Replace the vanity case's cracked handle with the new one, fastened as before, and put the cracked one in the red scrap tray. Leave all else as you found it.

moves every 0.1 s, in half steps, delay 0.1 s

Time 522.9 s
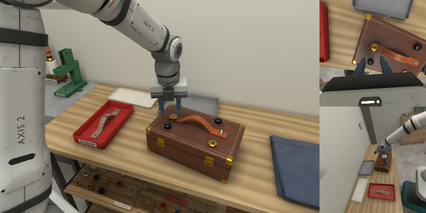C533 R506598389506599509600495496042e457493317

R490504476487466507500
R492510482490474506500
R494512490493484505500
R497510496496492503500
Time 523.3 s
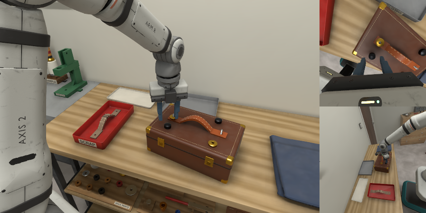C533 R504599385501600502598499517042e458494318

hold
hold
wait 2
R498512499
R498526499498500499500
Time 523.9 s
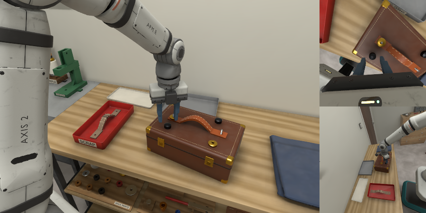C533 R504600384500600500598500520042e459494319

R498532499
R500528500
R500522500
R500520500
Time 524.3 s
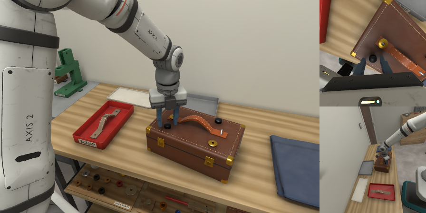C533 R503606384500600500598500520042e460495321

R500512500
hold
hold
R500500500500500500460
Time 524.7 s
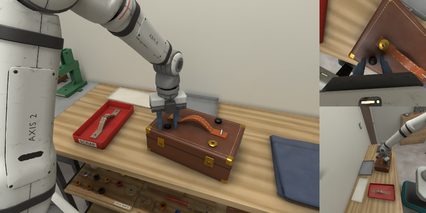C533 R504608384500600500598500520042e461496322

R500500500500500500460
R500500500500500500460
R500500500500500500467
hold
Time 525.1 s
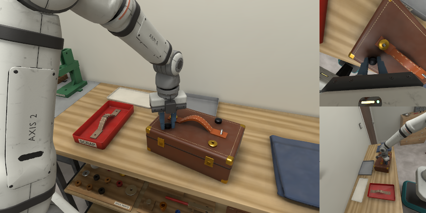C533 R504609384500600500598500520024e461496322

hold
R500496500
R500482500500498500500
R500464500500494500500
R500446500500484500500
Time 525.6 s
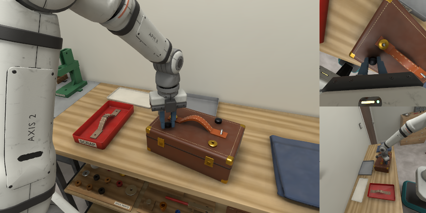C533 R504606384500600500598500521023e461496322

R502436501500472500500
R501430503500464500500
R502428505499462502500
R504428509499460502500
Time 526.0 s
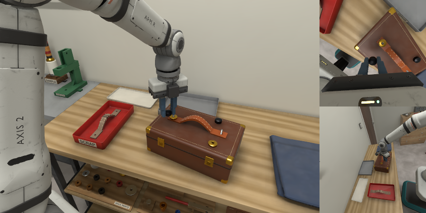C533 R504593385500600500592500540023e457493317

R508434514500460500500
R511448522500466500500
R513468530500470500500
R516504537500468500500
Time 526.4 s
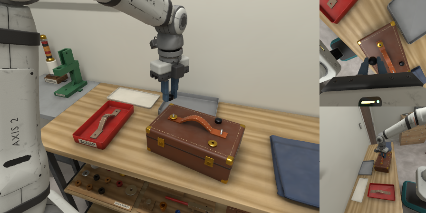C533 R505581388500600500578500562023e456493315

R516534537500466500500
R514552533500466500500
R512556527500466500500
R508552518500474500500
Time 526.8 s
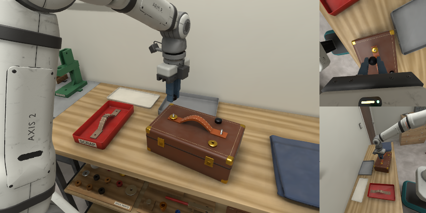C533 R508588395500600499561500579023e460496322

R504542509500484500500
R501522503
R500506500
hold
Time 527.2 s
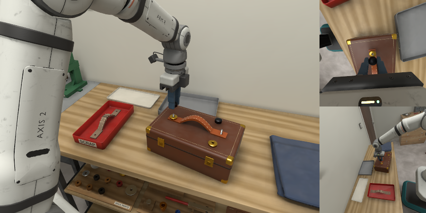C533 R509595397500600499553500585023e463498327

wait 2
R500514500502500501500
R498528499
R498532499
R500524500
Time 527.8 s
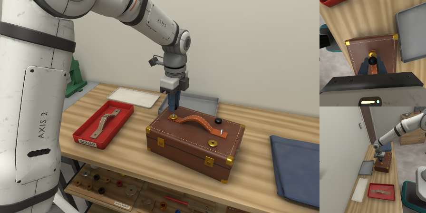C533 R509599397500600500553500585023e464498327

R500520500
R500518500
R500516500
R498514499
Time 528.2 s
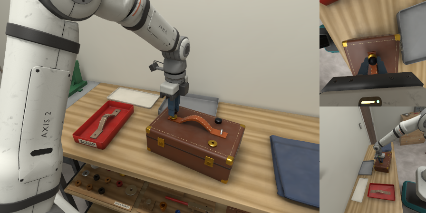C533 R509603397500600500553500585023e465499329

hold
R500504500
hold
hold
R502500501500546500500
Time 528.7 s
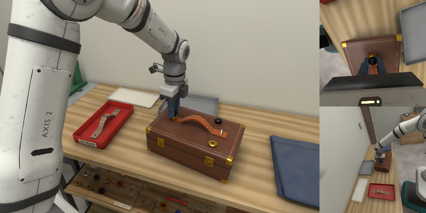C533 R509604397500600500553500585023e465500330

R502500501501590498500
R502500501501614498500
R502500501501616498500
R502500501501616498500
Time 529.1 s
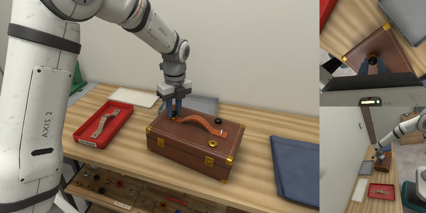C533 R509604397500600500592500539023e465500330

R502500501501616498500
R502500501501616498500
R502500501499614497500
R502500501499614497500
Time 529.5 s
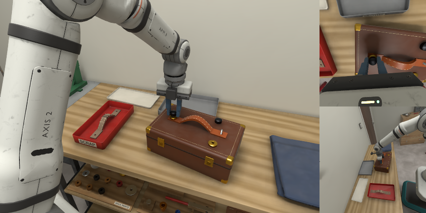C533 R509604397499600500591501459023e465500330

R502502501499616497500
R502502501499616497500
R502502501499616497500
R502502501499616497500
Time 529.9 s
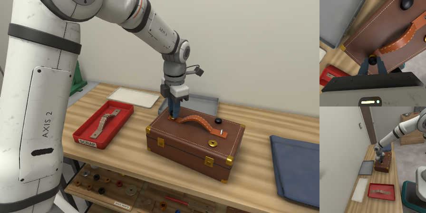C533 R509604397500600500533500406023e465500330

R502502501499616497500
R502502501499614497500
R502502501499614497500
R502502501499616497500
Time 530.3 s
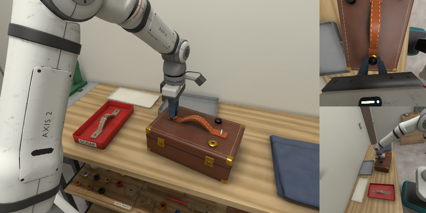C533 R509604397500600500454500411023e465500330

R502502501501616498500
R502502501501616498500
R501502503501616498500
R501502503501616498500
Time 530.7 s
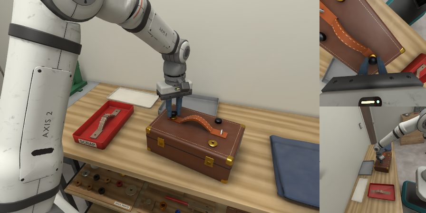C533 R509604397500600500403499474023e465500330

R501502503499608497500
R501502503499570497500
hold
R501502503501504498500
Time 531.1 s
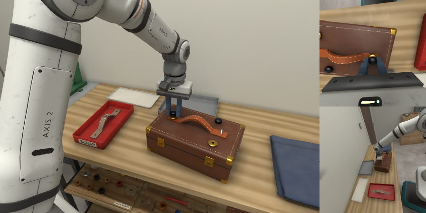C533 R509604397499600500406500535023e466500330

hold
R501502503500500500510
R501502503500500500508
hold
hold
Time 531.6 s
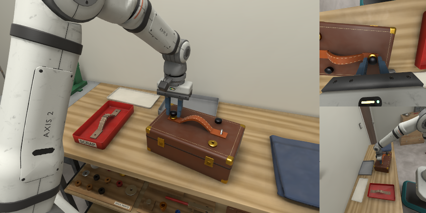C533 R509605398499600500407499536031e466500330

R499498497501490498500
R499498497500452500500
R500500500500412500500
R500500500499388502500
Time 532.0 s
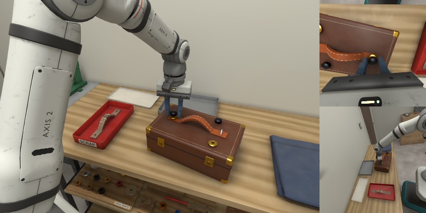C533 R509605397500600500401500515031e465500330

R500500500499382502500
R500498500501382503500
R500500500502384501500
R500500500500384500500
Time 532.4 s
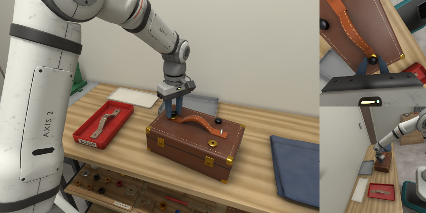C533 R509605398500600500422500437031e465500330

R500500500500382500500
R500500500499382502500
R501500498499384502500
R500498500499384502500
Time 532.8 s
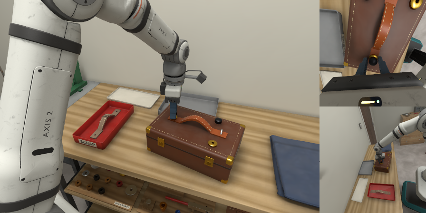C533 R509605397500600500494500400031e465500330

R500498500499382502500
R500500500500382500500
R500500500500382500500
R500498500499384502500
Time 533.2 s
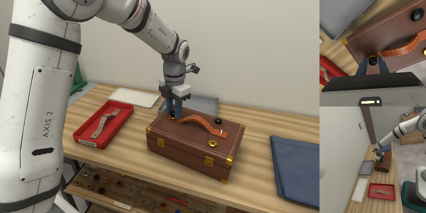C533 R509605398501600500570500429031e465500330

R500498500499384502500
R500500500499382502500
R500500500500382500500
R500500500502382501500
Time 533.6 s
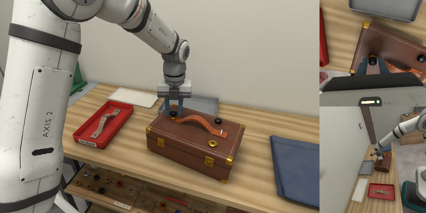C533 R509604398500600500600500504031e465500330

R500500500501384503500
R498500499499384502500
R500500500500382500500
R500498500500382500500
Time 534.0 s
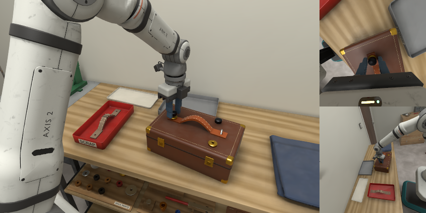C533 R509605398500600500564500577031e465500330

R501498498500384500500
R500500500499384502500
R500500500499382502500
R500500500500382500500
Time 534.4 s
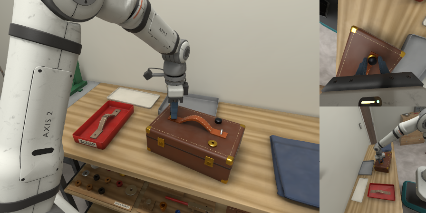C533 R509604398500600500487500599031e465500330

R498500499502390501500
R498498499502430501500
R500498500500472500500
R500500500
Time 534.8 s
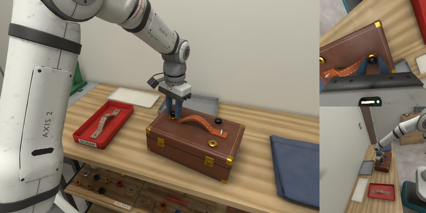C533 R509604397500600500431500573031e465500330

hold
R500500500500500500468
hold
hold
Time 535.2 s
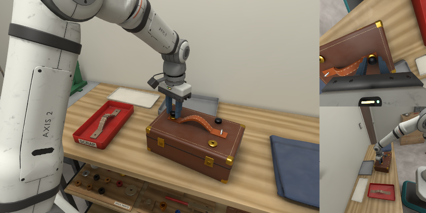C533 R509604398500600500430500572031e465500330

hold
hold
hold
R500500500500508500500
R500500500500546500500
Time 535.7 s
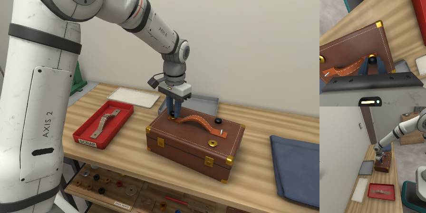C533 R509604397500600500431500572023e465500330

R500500500500590500500
R500500500500612500500
R499500502501616498500
R499500502501618498500
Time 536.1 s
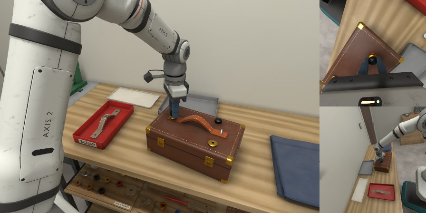C533 R509604397499600500485500599023e465500330

R499500502501618498500
R499500502501618498500
R499500502501618498500
R501500503501616498500
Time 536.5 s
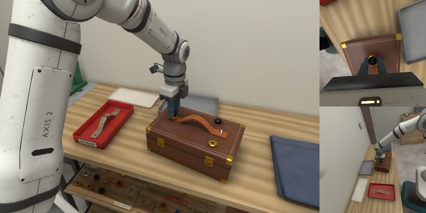C533 R509604397500600500564500577023e465500330

R501500503501616498500
R501500503501618498500
R501500503501618498500
R501500503501618498500
